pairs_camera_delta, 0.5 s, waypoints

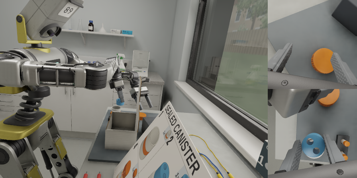R -72 55 936, 20 92 35, 28 29 -92, 44. L 70 104 953, 38 88 -29, -70 7 -71, 78. Base. Camera 424, 8 -96 -27

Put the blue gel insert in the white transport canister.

R: position x=-12 y=+13 z=+6 rotation rx=-0.1 ry=-0.3 rz=+0.1 grip=-8 | L: position x=+0 y=+0 z=+0 | base forward=+0 left=+0 turn_left=+0.0
